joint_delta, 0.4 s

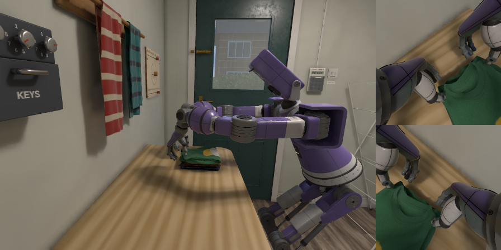R joints 116 22 -75 62 75 -80 32, 648 -80 76, -35 6 -93, 93 17 -34, 39, tips 14 20 124, 21 74 125, 4 74 125, -12 74 122. L joints 121 19 -85 61 82 -75 37, 648 53 76, -35 -8 -93, -93 15 34, 39, tips 15 -20 124, 21 -74 125, 4 -74 125, -12 -74 122. Torso joints 338. Base. Camera 555 1020 449, 6 -98 -21, -100 -6 2

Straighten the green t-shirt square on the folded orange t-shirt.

R501534508560485518503501t500500500i500500500m500499500r500499500 L507537503570473523511501t500500500i500501500m500500500r500501500
